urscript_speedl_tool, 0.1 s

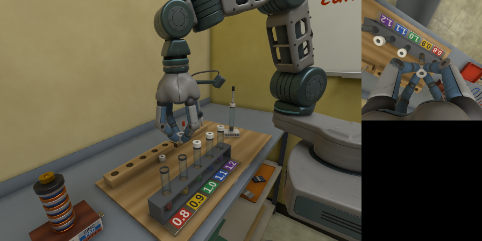R -12 206 430, 1 100 0, -82 1 -57, 17, tips 0 -19 155, 18 0 155, 0 17 155, -18 0 155. Base. Camera 424, -2 36 93, 100 6 0

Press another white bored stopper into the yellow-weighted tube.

speedl(in_tool([0.005, 0.001, 0.101, 0.00, 0.00, 0.00]), a=5)
rq_move(251)
set_thumb([0.000, 0.000, 0.000])
set_index([0.000, 0.000, 0.000])
set_middle([0.000, 0.000, 0.000])
set_ring([0.000, 0.000, 0.000])
set_base([0.000, 0.000, 0.00])
